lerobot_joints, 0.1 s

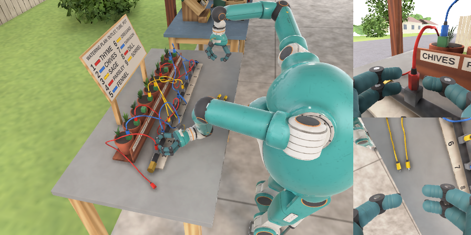R joints 51 103 -28 112 107 -93 50, 370 -423 225, 1 1 -100, 94 -35 0, 26, tips 0 -22 129, 12 21 131, -12 21 130. L joints 104 -1 -134 74 -131 104 60, 564 77 67, 81 58 -3, 58 -81 -5, 27, tips 0 22 130, 12 -21 131, -12 -22 130. Torso joints 470. Base. Camera 198 842 933, 25 -72 -65, -96 -25 -8
{"right_j1.pos": 51.3, "right_j2.pos": 103.2, "right_j3.pos": -28.5, "right_j4.pos": 111.7, "right_j5.pos": 106.8, "right_j6.pos": -93.1, "right_j7.pos": 50.1, "right_grip.pos": 21, "right_thumb_x.pos": 0.0, "right_thumb_y.pos": -21.9, "right_thumb_z.pos": 129.3, "right_index_x.pos": 11.5, "right_index_y.pos": 21.0, "right_index_z.pos": 130.7, "right_middle_x.pos": -11.5, "right_middle_y.pos": 21.5, "right_middle_z.pos": 130.4, "left_j1.pos": 104.5, "left_j2.pos": -1.0, "left_j3.pos": -133.8, "left_j4.pos": 73.9, "left_j5.pos": -130.6, "left_j6.pos": 104.3, "left_j7.pos": 59.7, "left_grip.pos": 21, "left_thumb_x.pos": 0.0, "left_thumb_y.pos": 22.4, "left_thumb_z.pos": 129.5, "left_index_x.pos": 11.5, "left_index_y.pos": -21.1, "left_index_z.pos": 130.7, "left_middle_x.pos": -11.5, "left_middle_y.pos": -21.5, "left_middle_z.pos": 130.5, "t1.pos": 469.6, "forward.pos": 0.0, "left.pos": 0.0, "turn_left.pos": 0.0}

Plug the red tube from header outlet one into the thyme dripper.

{"right_j1.pos": 51.3, "right_j2.pos": 103.1, "right_j3.pos": -28.5, "right_j4.pos": 111.8, "right_j5.pos": 106.8, "right_j6.pos": -93.2, "right_j7.pos": 50.2, "right_grip.pos": 21, "right_thumb_x.pos": 0.0, "right_thumb_y.pos": -22.3, "right_thumb_z.pos": 129.3, "right_index_x.pos": 11.5, "right_index_y.pos": 21.4, "right_index_z.pos": 130.9, "right_middle_x.pos": -11.5, "right_middle_y.pos": 22.3, "right_middle_z.pos": 130.5, "left_j1.pos": 108.2, "left_j2.pos": 2.1, "left_j3.pos": -127.8, "left_j4.pos": 81.4, "left_j5.pos": -127.3, "left_j6.pos": 102.5, "left_j7.pos": 59.3, "left_grip.pos": 21, "left_thumb_x.pos": 0.0, "left_thumb_y.pos": 21.9, "left_thumb_z.pos": 129.6, "left_index_x.pos": 11.5, "left_index_y.pos": -21.5, "left_index_z.pos": 130.6, "left_middle_x.pos": -11.5, "left_middle_y.pos": -21.5, "left_middle_z.pos": 130.5, "t1.pos": 469.7, "forward.pos": 0.0, "left.pos": -0.2, "turn_left.pos": 0.0}
